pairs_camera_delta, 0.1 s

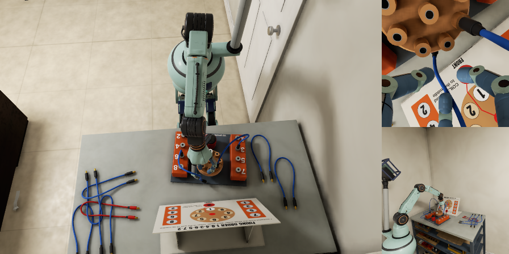R 49 180 1128, 15 73 67, 41 57 -71, 32, tips 0 -24 147, 21 12 147, -21 12 146. Base. Camera 1213, 0 -49 -87

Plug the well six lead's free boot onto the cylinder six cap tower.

position x=+0 y=+0 z=+0 grip=+1 thumb thumb_x=+0 thumb_y=+0 thumb_z=+0 index index_x=+0 index_y=+1 index_z=+0 middle middle_x=+0 middle_y=+0 middle_z=+0 | base forward=+0 left=+0 turn_left=+0.0
